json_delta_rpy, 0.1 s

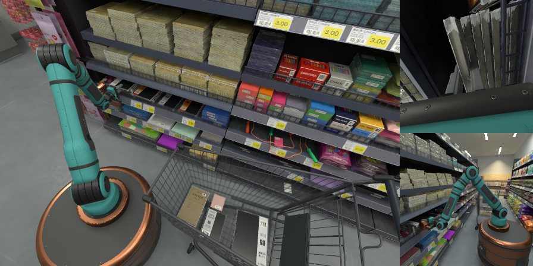R 755 521 595, 99 14 0, 0 0 -100, 14. Base. Camera -10 -597 1497, 57 29 -76, 50 -87 4

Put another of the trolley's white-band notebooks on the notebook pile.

{"arm": {"position": {"x": 0.0, "y": -0.1, "z": 0.0}, "rotation": {"roll": 0.0, "pitch": 0.0, "yaw": 0.5}, "grip": 0.27}}
